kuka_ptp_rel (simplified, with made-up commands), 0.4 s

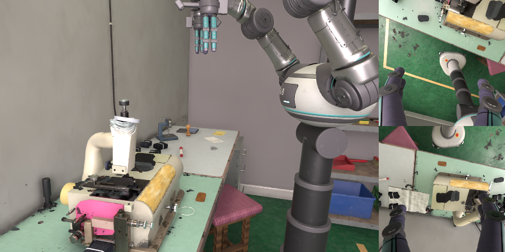R joints 145 -2 24 42 -13 -104 -72, 377 -107 518, 0 0 -100, 0 100 0, 83, tips 0 -50 96, 8 49 97, -8 49 97. L joints 151 -5 -15 56 11 -97 81, 374 199 504, 0 0 -100, 0 -100 0, 83, tips 0 50 96, 8 -49 97, -8 -49 97. Torso joints 408. Camera 425 767 466, -3 -97 -22, -100 2 2

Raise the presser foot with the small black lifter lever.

R: PTP_REL {A1 -0.25, A2 -0.21, A3 -0.08, A4 -1.43, A5 0.05, A6 -1.09, A7 -0.23}
L: PTP_REL {A1 -0.02, A2 0.07, A3 -0.03, A4 -0.87, A5 -0.02, A6 -0.83, A7 0.11}
SET_torso({t1 -29.3})
